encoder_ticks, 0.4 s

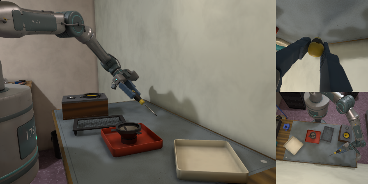R joints -57 79 46 -50 73 123, 572 494 897, 55 -50 -67, 68 74 1, 29. Torso joints 280. Base. Camera 365 -644 1140, 18 96 -19, 98 -19 -2
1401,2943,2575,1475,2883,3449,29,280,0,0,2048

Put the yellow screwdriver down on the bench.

1407,2958,2570,1549,2827,3424,0,280,0,0,2048
